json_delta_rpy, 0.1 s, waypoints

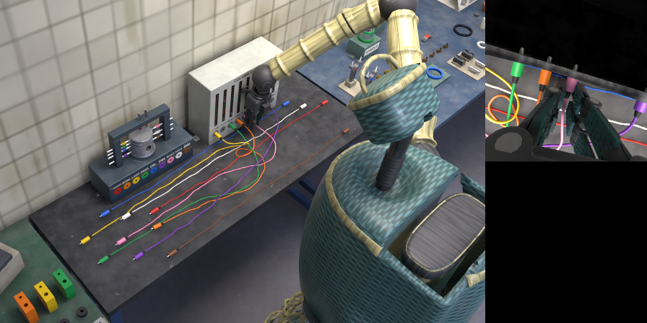R 700 -266 879, 14 -1 -99, -3 -100 0, 12. Base. Camera -266 881 2312, 44 -51 -74, -70 -71 7

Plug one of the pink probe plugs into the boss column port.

{"arm": {"position": {"x": 0.7, "y": -0.4, "z": 4.6}, "rotation": {"roll": 0.0, "pitch": -1.3, "yaw": -0.1}, "grip": 0.20}, "base": {"forward": 0.2, "left": 0.0, "turn_left": 0.1}}
